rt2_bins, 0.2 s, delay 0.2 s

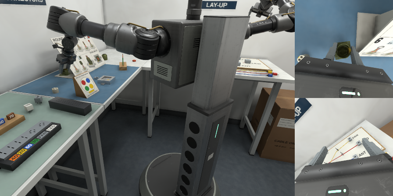R 106 -813 1259, 45 -76 -47, -89 -35 -29, 110. L 684 447 933, 40 22 -89, 44 -90 -2, 41. Base. Camera -505 700 1292, 70 -56 -45, -62 -79 1

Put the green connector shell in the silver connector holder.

0 128 128 128 128 128 128 0 114 106 133 125 136 85 183 128 128 128
